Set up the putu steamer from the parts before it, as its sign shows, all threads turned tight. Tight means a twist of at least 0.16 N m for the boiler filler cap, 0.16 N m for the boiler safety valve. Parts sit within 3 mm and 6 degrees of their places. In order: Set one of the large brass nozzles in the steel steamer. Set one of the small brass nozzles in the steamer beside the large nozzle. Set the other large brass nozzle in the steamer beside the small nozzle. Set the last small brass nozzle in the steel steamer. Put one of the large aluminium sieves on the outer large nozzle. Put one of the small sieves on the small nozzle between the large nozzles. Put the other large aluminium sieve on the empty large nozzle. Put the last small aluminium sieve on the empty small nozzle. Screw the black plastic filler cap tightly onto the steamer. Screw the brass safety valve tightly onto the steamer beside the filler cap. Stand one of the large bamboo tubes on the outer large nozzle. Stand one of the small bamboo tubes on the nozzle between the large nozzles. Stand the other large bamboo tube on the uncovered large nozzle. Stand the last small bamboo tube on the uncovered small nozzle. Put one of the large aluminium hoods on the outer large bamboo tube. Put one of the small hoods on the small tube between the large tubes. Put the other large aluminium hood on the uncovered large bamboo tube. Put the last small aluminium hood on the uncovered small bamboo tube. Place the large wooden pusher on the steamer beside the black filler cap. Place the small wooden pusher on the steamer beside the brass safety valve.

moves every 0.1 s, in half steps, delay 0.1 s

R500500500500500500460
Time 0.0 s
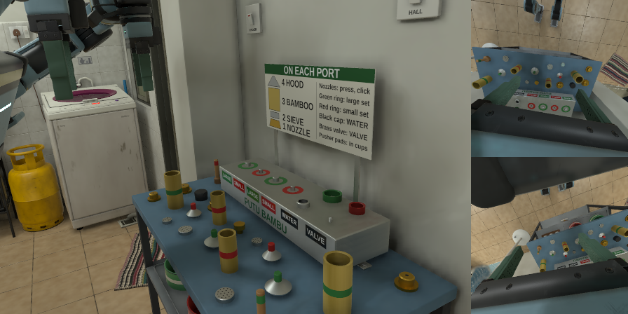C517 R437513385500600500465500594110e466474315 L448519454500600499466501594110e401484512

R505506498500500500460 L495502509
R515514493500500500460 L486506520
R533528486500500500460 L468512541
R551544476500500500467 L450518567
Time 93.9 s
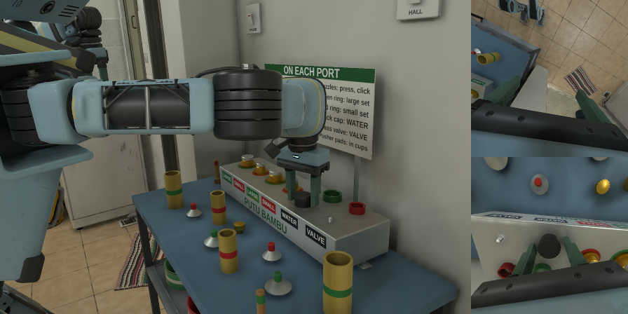C517 R532590447500600500419500559053e502520377 L387529550500600500434500575110e317501570

R500500500500496500460
R500500500500500500460
R500500500500500500460
R500500500500508500500
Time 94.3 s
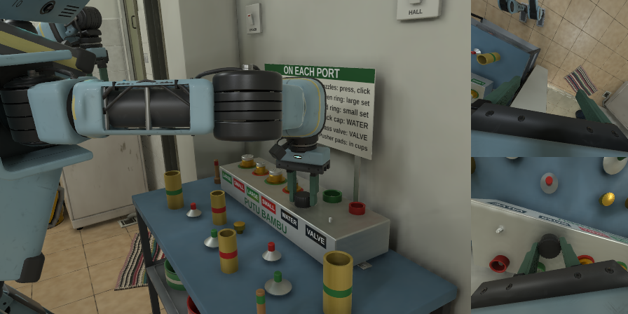C517 R532591447500600500416500555039e502520377 L387529550500600500434500575110e317501570

R500500500500546500500
R500500500500588500500e500496500
R500500500500608500500
R500500500500610500500
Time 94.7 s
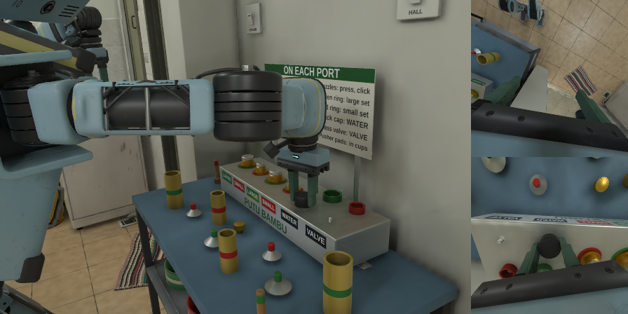C517 R532591447500600500447500585039e502520378 L387530550500600500434500575110e317501570

R500500500500610500500
R500500500500610500500e500496500
R500500500500610498500
R500500500500612498500
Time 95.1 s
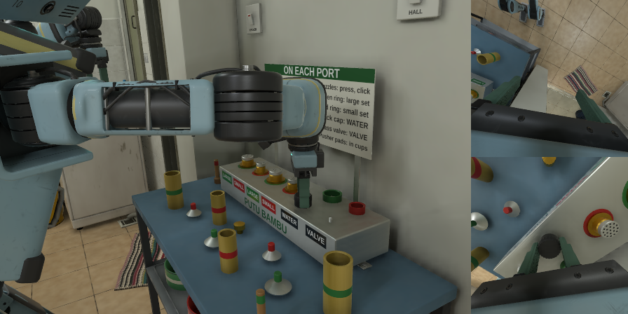C517 R532591447500600500526500597039e502520378 L387529550500600500434500575110e317501570

R500500500500612500500
R500500500500610498500e500498500
R500500500500610498500
R500500502500612498500
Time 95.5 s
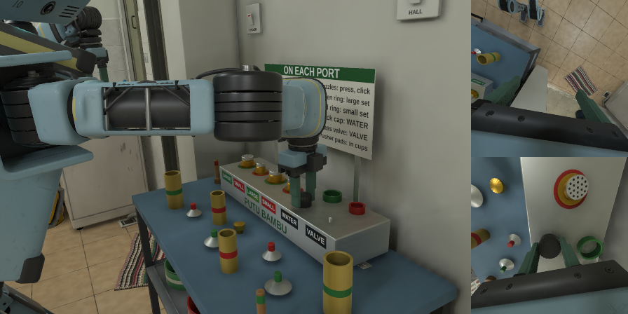C517 R532591447499600500588500547039e502520377 L387529550500600500434500575110e317501570

R500500502500612498500e500494502
R500500502500610498500
R500500502500610498500
R500500500500612498500
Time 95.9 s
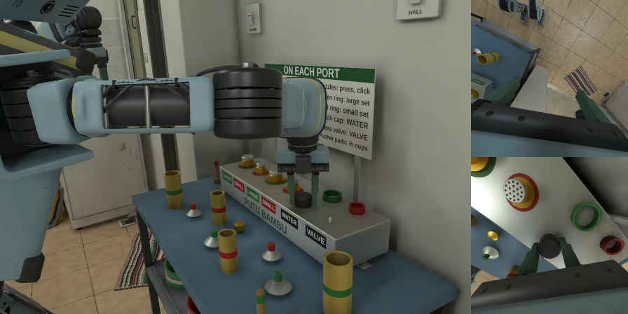C517 R531591447499600500595501467039e502520377 L387529550500600500434500575110e317501570

R502500500500612498500
R502500500500610498500e500494500
R502500502500610498500
R502500502498612498500
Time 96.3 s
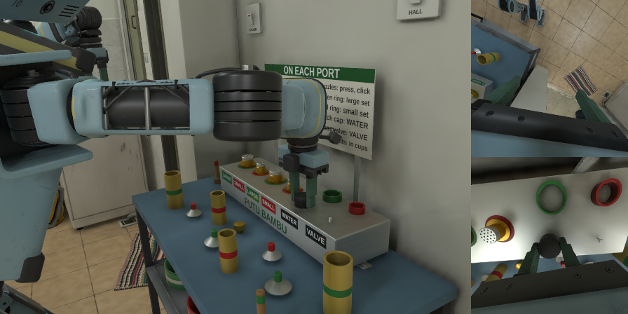C517 R531591447499600501541501409039e502519377 L387529550500600500434500575110e317501570

R502500500498612498500
R502500500498604498500
R502500500498566500500
hold
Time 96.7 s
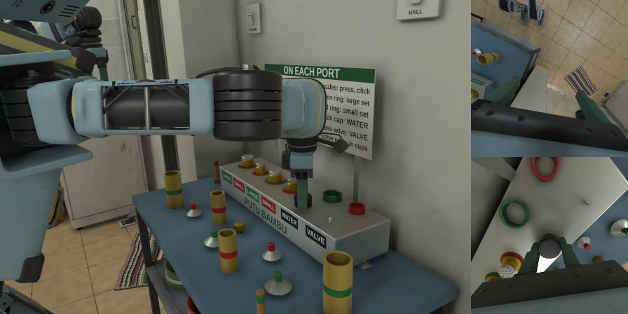C517 R531591447500600501466501406039e502520377 L387529550500600500434500575110e317501570

hold
hold
R502500500498500500514
hold
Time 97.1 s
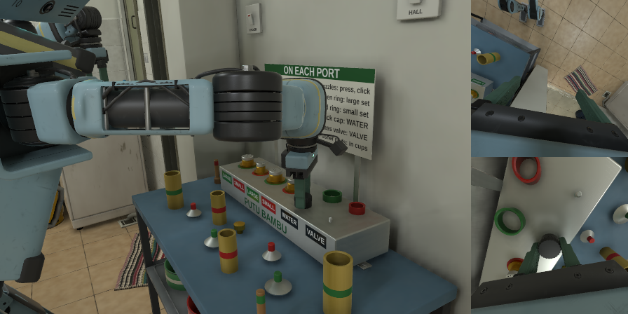C517 R531591447500600501461501408040e502520377 L387529550500600500434500575110e317501570

hold
hold
R498500498500474500500e500494500
R496500498500432500500
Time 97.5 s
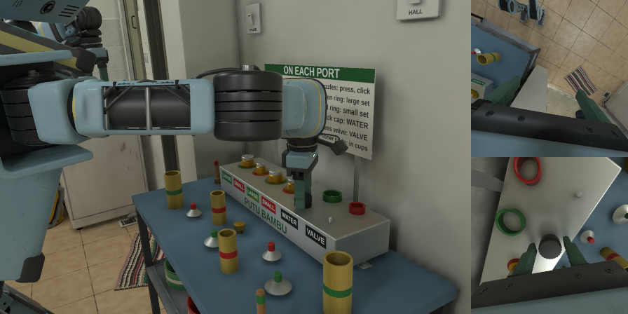C517 R532591447500600500468500405053e502520378 L387529550500600500434500575110e317501570

R496500498500400500500
R498502498500390500500
R500500500500390500500e500494500
R500500500500390500500
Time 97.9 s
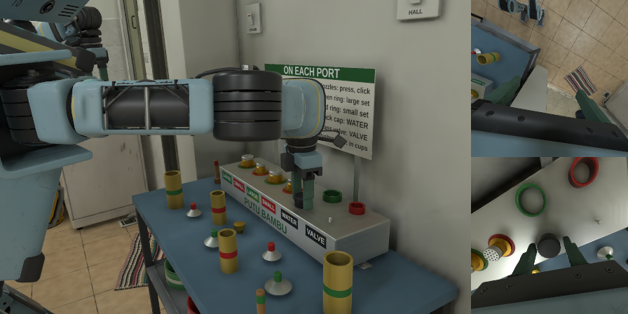C517 R531591447500600500543500410053e502520377 L387529550500600500434500575110e317501570

R500498502500390500500
R500502500500390500500
R502500500500388500500
R502500500500388500500
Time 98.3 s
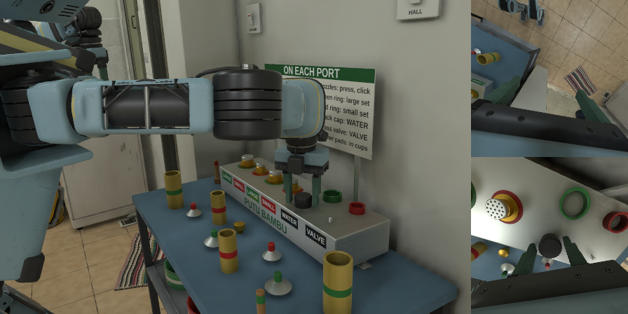C517 R531591447500600500596500470053e502520377 L387529550500600500434500575110e317501570

R502500500500390500500e500496500
R502500500500390500500
R502500502498390500500
R500500502498390500500
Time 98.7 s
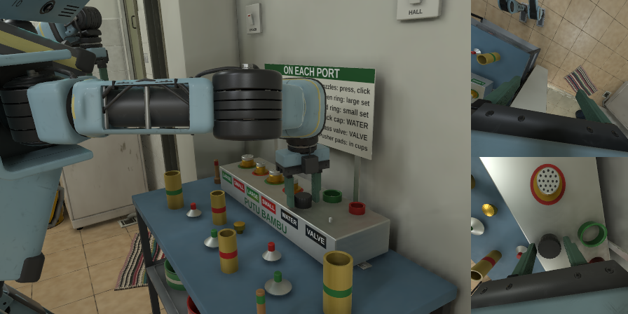C517 R532591447500600500587500549053e502520377 L387529550500600500434500575110e317501570

R500500500500388500500e500496500
R500500500500388502500
R500500500500390500500
R500500500500390500500
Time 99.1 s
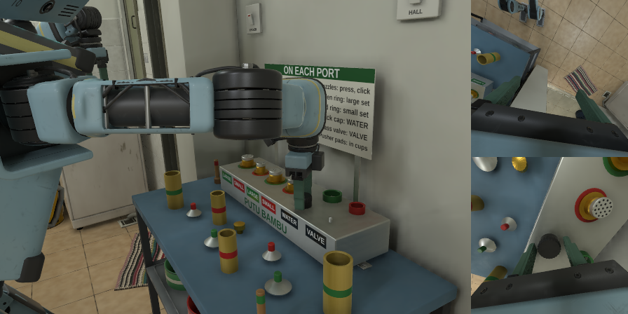C517 R532591447500600500523500597053e502520378 L387529550500600500434500575110e317501570

R500500500500390500500
R500500500498390500500e500496500
R500500500498388500500
R500500500500388500500
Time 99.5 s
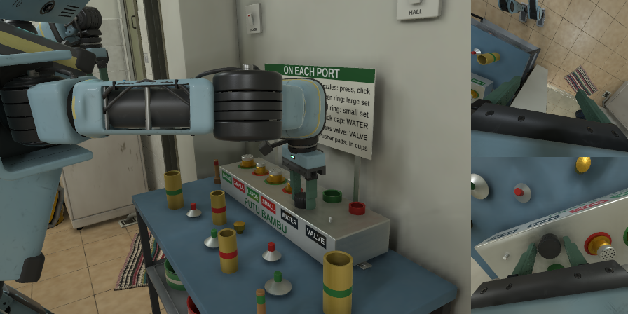C517 R532591447500600500444500583053e502520378 L387530550500600500434500575110e317501570

R500500500500414500500
R500500500500458500500
R500500500500488500460
R500500500500500500460
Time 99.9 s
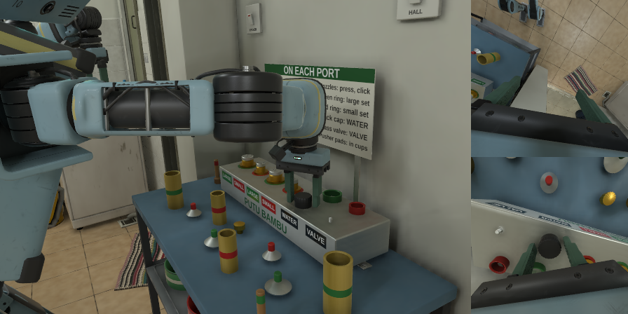C517 R532591447500600500416500555046e502520377 L387529550500600500434500575110e317501570

R500500500500502500460
R500500500500500500490
R500500500500524500490
R500500500500568500490e500492502
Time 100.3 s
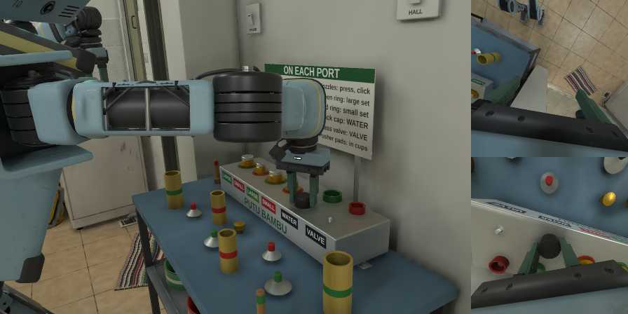C517 R532591447500600500420500560039e502521377 L387529550500600500434500575110e317501570

R500500500500600500500
R500500500500610500500
R500500500500612500500
R500500500502612500500
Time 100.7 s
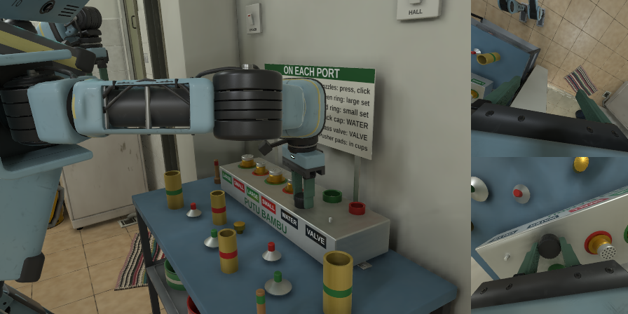C517 R532591447500600500486500599039e502520378 L387529550500600500434500575110e317501570

R500500500502610500500e500496498
R500500500500610500500
R500500500500610500500
R500500500502612498500
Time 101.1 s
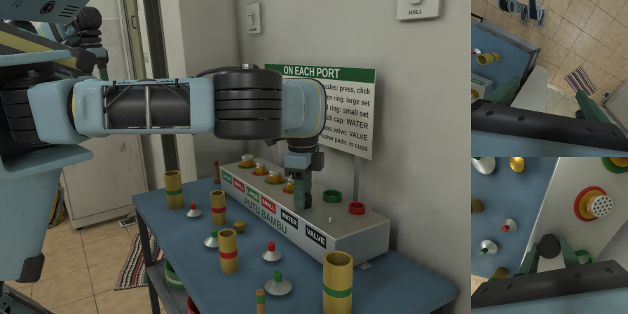C517 R532591447500600500562500578039e502520378 L387529550500600500434500575110e317501570

R500500500500612498500e500496500
R500500502500610498500
R500500502500610498500
R500500502500610498500
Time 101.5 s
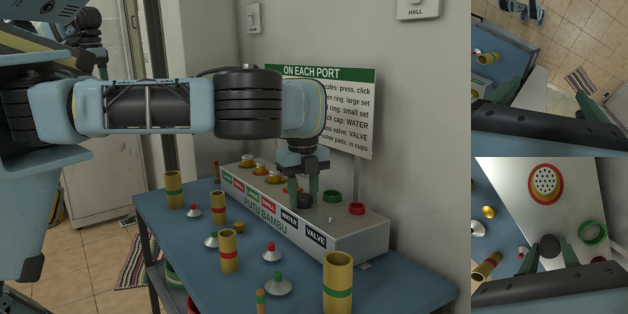C517 R532591447499600500600501508039e502520378 L387529550500600500434500575110e317501570

R500500500500610498500e500496500
R500500500500612498500
R500500500500612498500
R502500502500610498500
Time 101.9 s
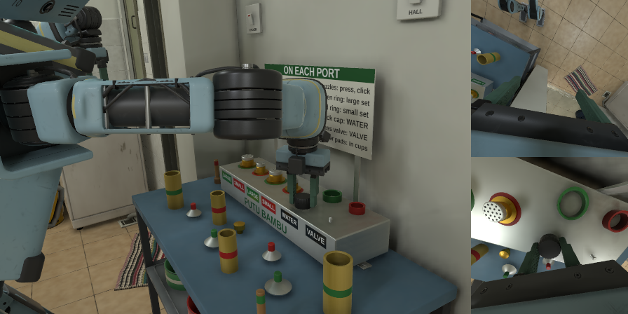C517 R531592447499600500573501432039e502520377 L387529550500600500434500575110e317501570

R502500502500610498500
R502500500500612498500e502494504
R502500500498612498500
R502500500498612498500
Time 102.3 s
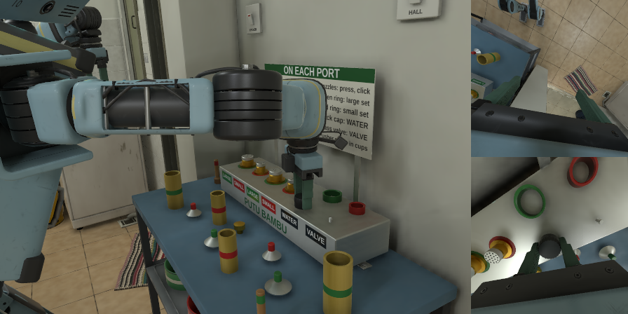C517 R532592447500600500503500400041e502520378 L387530550500600500434500575110e317501570

R500500500500592500490
R498500500500550500490
R498500502500518500490
hold
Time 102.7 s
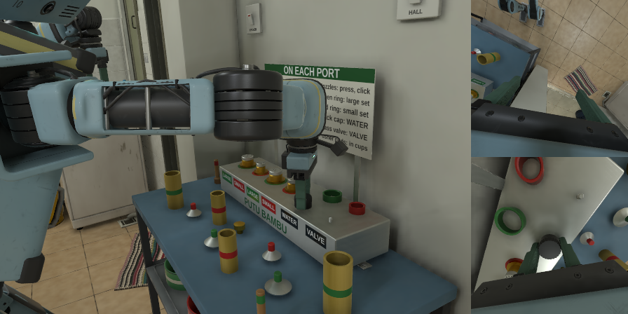C517 R532592447500600500464500407039e502520377 L387529550500600500434500575110e317501570

hold
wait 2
R500500500500552500500
R500500500500590500500e500496502
R500500500500572500490
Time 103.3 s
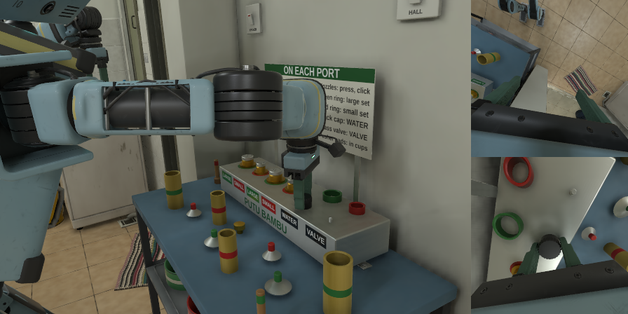C517 R532592447500600500438500422041e502520378 L387529550500600500434500575110e317501570

R500500500500532500490
R500500502500510500490
hold
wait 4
R500500500500506500514
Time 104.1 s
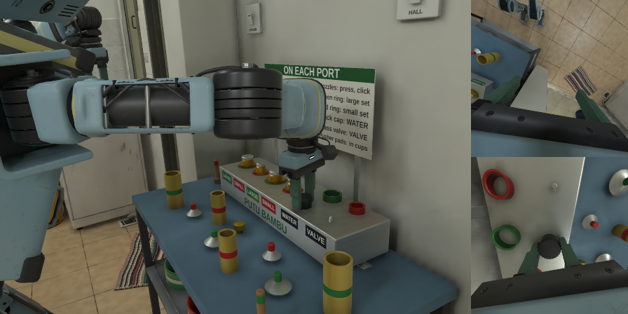C517 R532592447500600500429500429039e502520378 L387529550500600500434500575110e317501570

hold
hold
hold
R500492500500500500500
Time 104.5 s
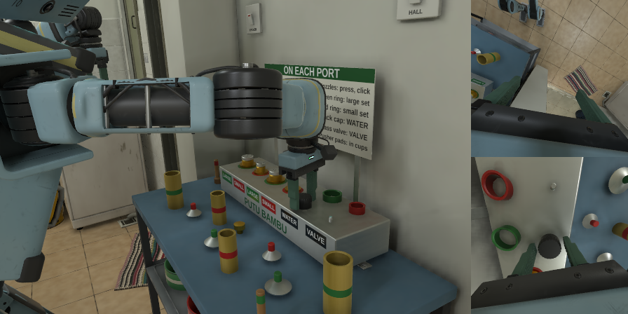C517 R532592447500600500428500431053e502520378 L387529550500600500434500575110e317501570

R500476500500498500500
R492458504502476500500
R476444507500440500500
R456444511500412500491
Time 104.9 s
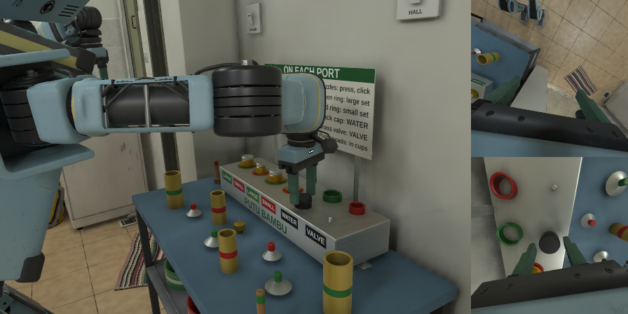C517 R530585448500600501437501422053e502517376 L387529550500600500434500575110e317501570

R436456520500398500500e498482494
R423476524498394500500e500486502
R417494526498392500500e502494510
R417510524498392502500e502498510
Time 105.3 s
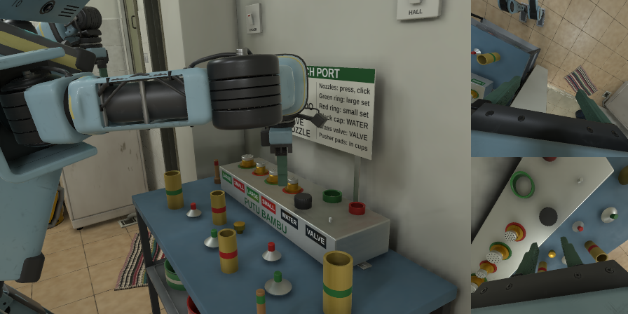C517 R518577451501600500497500400044e501515376 L387529550500600500434500575110e317501570

R419522524500392502500
R425538524500392502500
R434556520500392500500
R452566515500396500500e507522522
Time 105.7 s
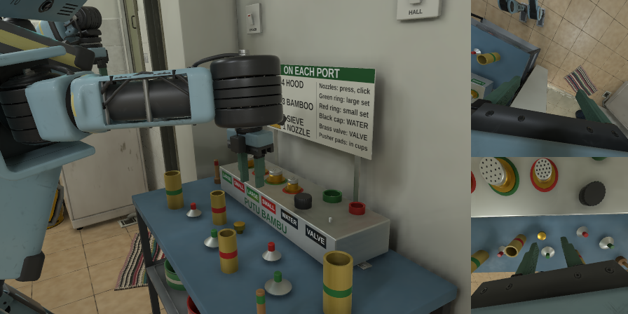C517 R499583457500600500577500437044e502517381 L387530550500600500434500575110e317500570

R470572509500402500500e505522522
R486566504500426500500
R494550502500462500500
R498534498
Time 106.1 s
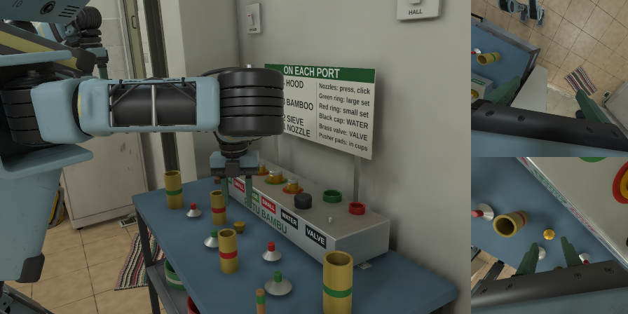C517 R493596459500600500600500491044e503521384 L387529550500600500434500575110e317501570

R500514500500498500500
hold
hold
hold
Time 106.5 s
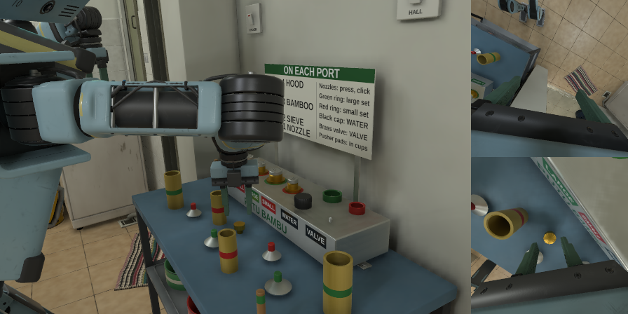C517 R493601458500600500600500496044e503523385 L387529550500600500434500575110e317501570

hold
R502520500
R502542500
R500548500
R500540500
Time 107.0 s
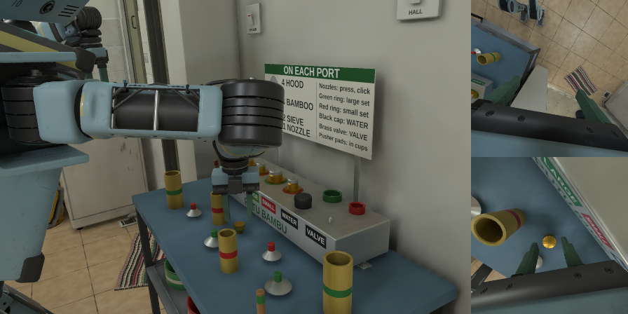C517 R493607459500600500600500496044e503526386 L387529550500600500434500575110e317501570

R500528500
R500518500
R500508500
hold
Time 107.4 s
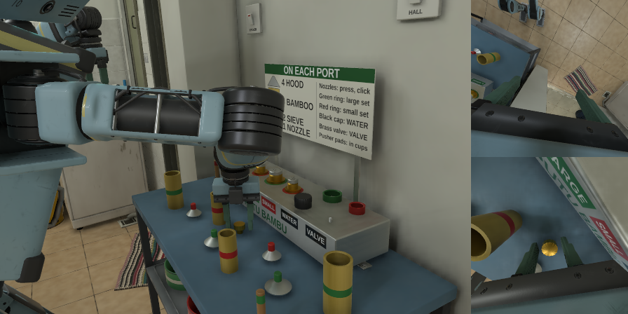C517 R493612459500600500600500496044e503528387 L387529550500600500434500575110e317501570

hold
R500500500500500500460
R500500500500500500460
R500500500500500500463
hold
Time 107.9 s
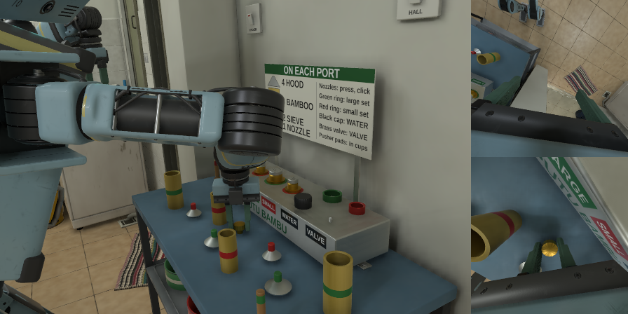C517 R493612459500600500600500496028e503528387 L387529550500600500434500575110e317501570

hold
hold
R500482500
R502460498500494500500
R510428494500460500500e500462482
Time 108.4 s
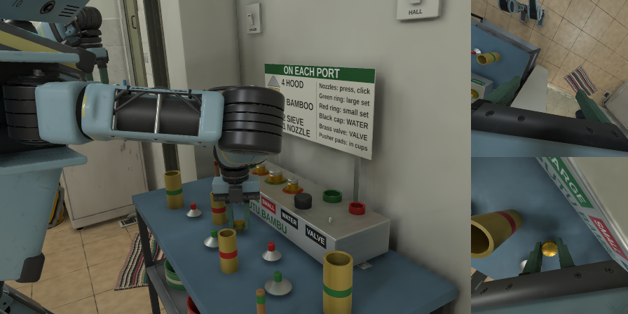C517 R493609459500600500600500496028e503528387 L387529550500600500434500575110e317501570

R520406487500422500500e499446468
R533406477500406502500
R545420467498406502500
R555432463498410500500
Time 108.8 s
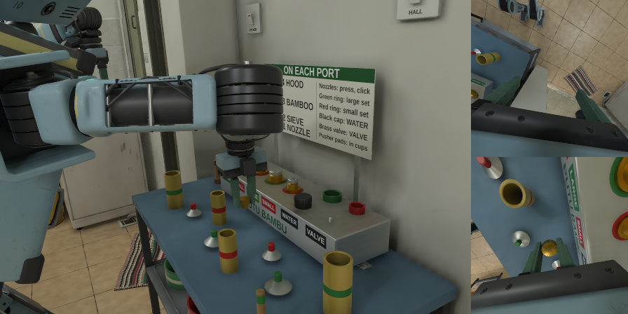C517 R500589454500600501583500557028e502518378 L387529550500600500434500575110e317501570

R563452458498412500500
R567464454500414500500
R571470452500414500500e487490462
R573476450500414500500e489492472
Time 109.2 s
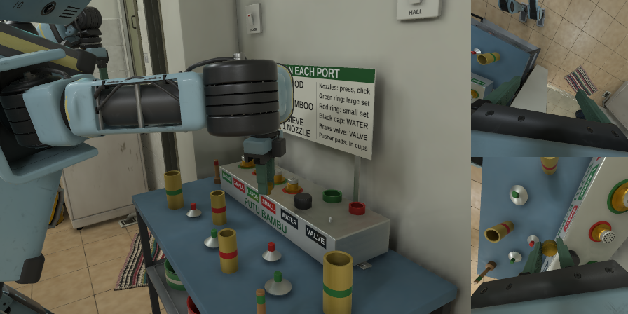C517 R512581446500600501540499592028e500516371 L387529550500600500434500575110e317501570

R575480450498414500500e491494478
R575486450498414500500
R575488450500414498500
R573498450500414498500
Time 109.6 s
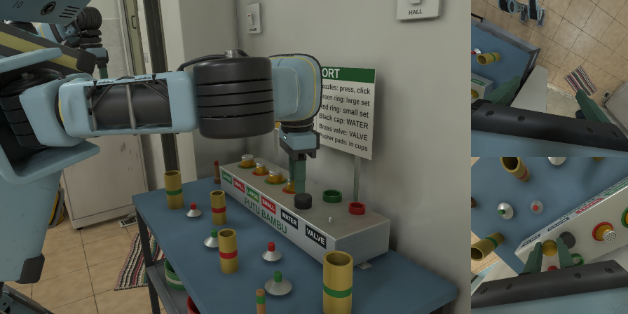C517 R531577434500600500470500595028e497515364 L387529550500600500434500575110e317501570

R571514452500416500500
R557528463500432500500
R530538481500464498500
R508534494
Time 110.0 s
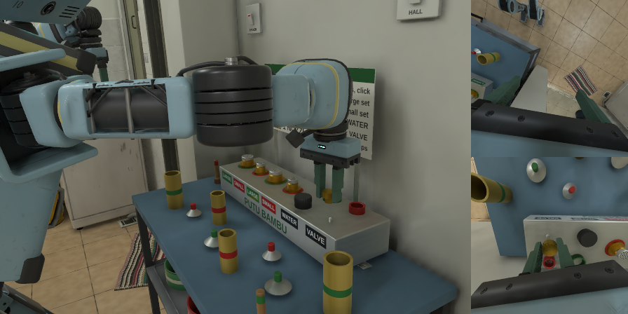C517 R542582426500600501430499572028e497518363 L387529550500600500434500575110e317501570

hold
R500504500
hold
hold
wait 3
